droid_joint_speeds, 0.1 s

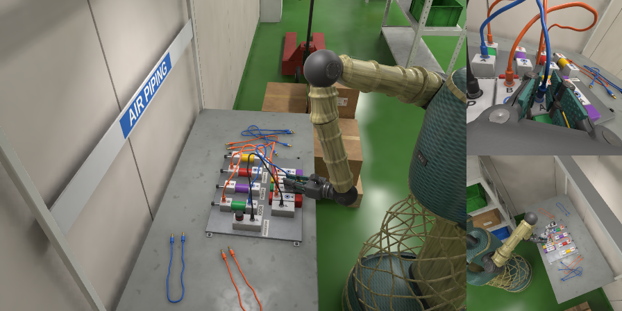R joints 115 -10 24 128 -123 -99 1, 616 -141 81, 79 -58 -21, -59 -80 0, 17. Torso joints 715. Base. Camera 865 861 1078, -2 -77 -64, -100 6 -4

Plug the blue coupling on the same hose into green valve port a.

[0.00, 0.00, 0.00, 0.00, 0.00, 0.00, 0.00, 0.76, 0.000, 0.000, 0.000, 0.00]
